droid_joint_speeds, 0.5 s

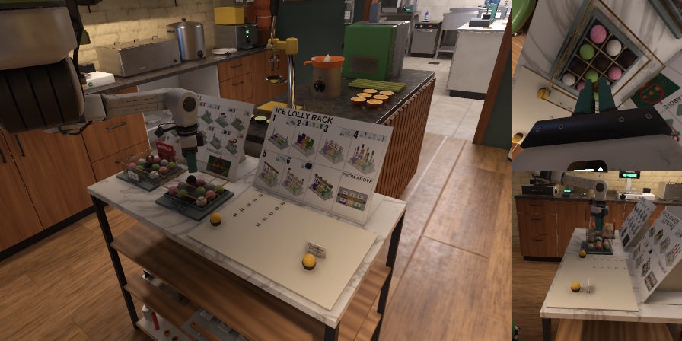R joints -85 70 93 77 -71 -83 34, 726 351 941, 0 0 -100, 46 89 0, 13. Torso joints 546. Base. Camera 279 -555 1450, 55 69 -47, 77 -64 -4

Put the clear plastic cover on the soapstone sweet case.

[0.03, -0.12, 0.04, -0.13, 0.09, 0.11, 0.08, 1.00, 0.000, 0.000, 0.000, 0.000]
